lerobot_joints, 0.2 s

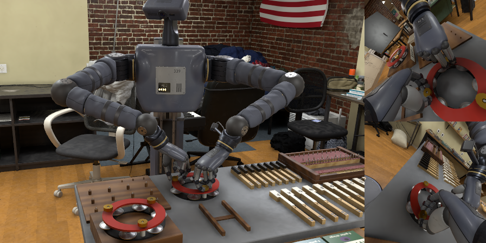R joints 81 31 -101 100 100 -43 -35, 451 2 46, 0 -1 -100, -8 100 0, 17, tips 14 29 124, 23 62 125, 6 61 125, -9 40 59, -21 40 54. L joints 86 42 -108 99 91 -34 -12, 528 96 46, 0 1 -100, -42 91 1, 17, tips 16 -31 124, 24 -63 125, 6 -62 124, -10 -40 59, -21 -40 53. Torso joints 673. Base. Camera 1655 -98 584, -96 9 -27, 9 100 3
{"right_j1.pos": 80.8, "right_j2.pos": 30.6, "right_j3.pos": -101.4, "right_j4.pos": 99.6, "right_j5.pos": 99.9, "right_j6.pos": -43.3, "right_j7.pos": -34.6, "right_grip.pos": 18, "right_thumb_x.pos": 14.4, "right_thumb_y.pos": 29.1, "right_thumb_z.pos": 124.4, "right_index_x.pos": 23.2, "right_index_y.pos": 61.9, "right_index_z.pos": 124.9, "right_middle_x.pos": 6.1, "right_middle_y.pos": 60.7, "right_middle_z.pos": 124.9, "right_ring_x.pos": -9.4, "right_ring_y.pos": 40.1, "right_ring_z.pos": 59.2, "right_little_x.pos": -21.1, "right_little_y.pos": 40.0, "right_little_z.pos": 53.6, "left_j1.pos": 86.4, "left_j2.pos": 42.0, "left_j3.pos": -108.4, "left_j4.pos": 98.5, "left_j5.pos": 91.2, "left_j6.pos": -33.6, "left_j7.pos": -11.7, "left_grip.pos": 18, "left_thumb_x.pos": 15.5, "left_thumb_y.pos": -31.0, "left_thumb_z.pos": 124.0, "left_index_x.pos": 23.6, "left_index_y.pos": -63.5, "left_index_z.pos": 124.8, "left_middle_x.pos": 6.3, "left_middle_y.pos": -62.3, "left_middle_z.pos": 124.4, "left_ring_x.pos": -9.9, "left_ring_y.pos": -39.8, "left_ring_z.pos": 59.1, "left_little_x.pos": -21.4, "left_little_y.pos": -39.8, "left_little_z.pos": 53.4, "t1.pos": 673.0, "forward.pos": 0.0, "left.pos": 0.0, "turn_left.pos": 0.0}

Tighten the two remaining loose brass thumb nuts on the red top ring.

{"right_j1.pos": 83.7, "right_j2.pos": 32.3, "right_j3.pos": -105.7, "right_j4.pos": 106.2, "right_j5.pos": 82.6, "right_j6.pos": -36.9, "right_j7.pos": -6.1, "right_grip.pos": 3, "right_thumb_x.pos": 16.5, "right_thumb_y.pos": 41.5, "right_thumb_z.pos": 120.9, "right_index_x.pos": 22.4, "right_index_y.pos": 56.4, "right_index_z.pos": 123.4, "right_middle_x.pos": 6.0, "right_middle_y.pos": 56.0, "right_middle_z.pos": 123.2, "right_ring_x.pos": -9.9, "right_ring_y.pos": 40.7, "right_ring_z.pos": 57.5, "right_little_x.pos": -21.1, "right_little_y.pos": 41.0, "right_little_z.pos": 51.7, "left_j1.pos": 80.1, "left_j2.pos": 41.0, "left_j3.pos": -98.7, "left_j4.pos": 92.4, "left_j5.pos": 104.5, "left_j6.pos": -43.9, "left_j7.pos": -38.8, "left_grip.pos": 2, "left_thumb_x.pos": 16.8, "left_thumb_y.pos": -43.1, "left_thumb_z.pos": 120.8, "left_index_x.pos": 22.7, "left_index_y.pos": -57.3, "left_index_z.pos": 123.0, "left_middle_x.pos": 6.3, "left_middle_y.pos": -58.4, "left_middle_z.pos": 122.8, "left_ring_x.pos": -9.9, "left_ring_y.pos": -40.9, "left_ring_z.pos": 56.9, "left_little_x.pos": -21.2, "left_little_y.pos": -40.6, "left_little_z.pos": 52.4, "t1.pos": 671.9, "forward.pos": -0.1, "left.pos": 0.0, "turn_left.pos": 0.0}
